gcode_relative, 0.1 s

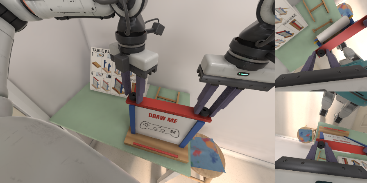R 406 -46 277, 0 0 -100, -27 96 0, 31. L 352 178 277, 0 1 -100, -24 -97 -1, 46. Base. Camera 141 40 544, 62 35 -70, 49 -87 0

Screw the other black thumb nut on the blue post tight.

T1 G91 G1 X0.0 Y0.0 Z0.0 A0.0 B0.0 C-0.9 S0.0
T2 G91 G1 X0.0 Y0.0 Z0.0 A0.0 B0.0 C12.0 S46.3
